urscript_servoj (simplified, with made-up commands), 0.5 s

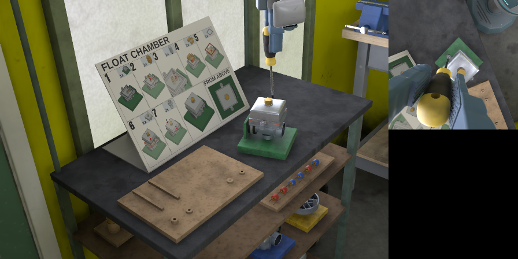R joints -7 13 83 0 84 -30, 533 66 268, 0 0 -100, -61 79 0, 32. Torso joints 53. Base. Camera 39 1119 745, 50 -69 -52, -83 -55 -7
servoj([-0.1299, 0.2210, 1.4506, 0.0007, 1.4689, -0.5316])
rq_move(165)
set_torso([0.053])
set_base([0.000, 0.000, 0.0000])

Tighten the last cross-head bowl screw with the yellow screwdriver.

servoj([-0.1038, 0.2055, 1.4773, -0.0024, 1.4620, -1.6462])
rq_move(255)
set_base([0.000, 0.000, -0.0001])
